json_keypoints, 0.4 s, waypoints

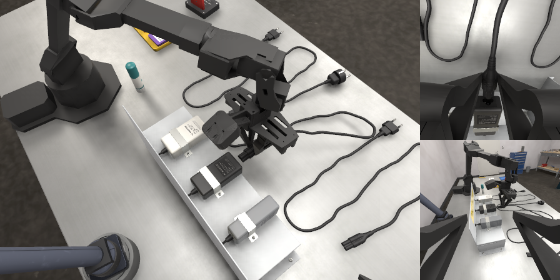R 273 -224 282, 1 93 -36, 100 -1 -1, 66. L 347 47 94, -15 -10 -98, 18 -98 7, 21. Camera 183 -172 633, 16 45 -88, 88 -46 -8
{"right": {"points": [272.8, -335.8, 324.9, 230.5, -223.6, 281.8, 316.5, -224.4, 281.2]}, "left": {"points": [365.3, 59.2, 211.7, 350.7, 26.9, 95.2, 343.4, 67.5, 92.2]}}

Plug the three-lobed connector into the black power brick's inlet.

{"right": {"points": [272.6, -335.8, 324.8, 230.3, -223.6, 281.8, 316.3, -224.3, 281.1]}, "left": {"points": [359.1, 59.4, 212.6, 344.5, 31.2, 95.8, 339.0, 62.1, 93.2]}}
